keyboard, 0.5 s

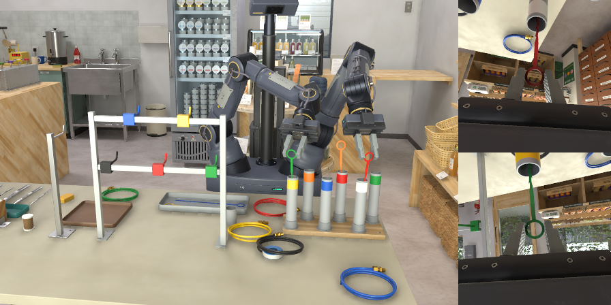R 182 378 1340, -33 52 -79, 92 0 -39, 29. L 393 377 1311, 4 77 -64, 100 2 9, 29. Base. Camera 632, 0 27 96, 100 0 0

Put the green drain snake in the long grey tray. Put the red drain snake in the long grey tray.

R> d7 r50 w16 k5 j2 x8 L> x6
